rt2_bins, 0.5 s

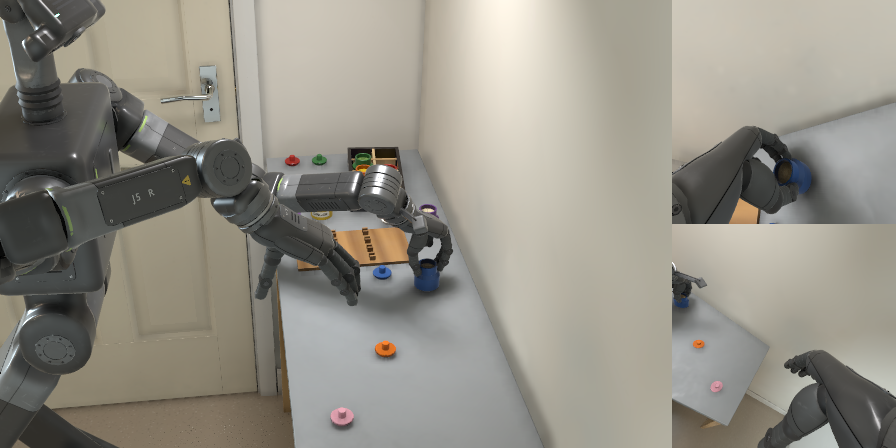R 383 -328 338, 0 0 -100, 100 0 0, 96, tips 15 -12 123, 21 106 124, 4 106 125, -13 107 122, -28 104 102. L 634 115 52, 0 0 -100, -90 -43 0, 31, tips 15 -24 124, 24 -70 125, 6 -71 125, -10 -41 59, -21 -40 54. Base. Camera 360 -1267 1030, 6 84 -53, 100 -7 -1

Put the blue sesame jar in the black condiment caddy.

0 128 128 128 128 128 128 0 128 128 128 128 128 128 128 128 128 128 128 128 128 128 128 127 144 183 128 128 128 214 128 124 126 128 129 128 128 130 127 128 127 126 127 127 126 128 128 128
